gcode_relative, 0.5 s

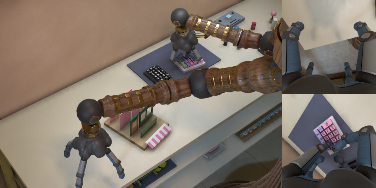R 542 -469 57, -14 -26 -95, 44 84 -30, 12, tips 0 2 177, 34 0 132, 0 34 132, -34 0 132. L 629 359 159, 0 0 -100, 0 -100 0, 195, tips 0 110 179, 110 0 179, 0 -110 179, -110 0 179. Base. Camera 150 1156 1469, 25 -65 -72, -92 -39 3

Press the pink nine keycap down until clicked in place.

T1 G91 G1 X6.5 Y-7.7 Z26.6 A0.0 B0.0 C0.0 S16.2
T2 G91 G1 X2.0 Y-1.0 Z-1.0
M100 (base) 0.2 0.0 0.0
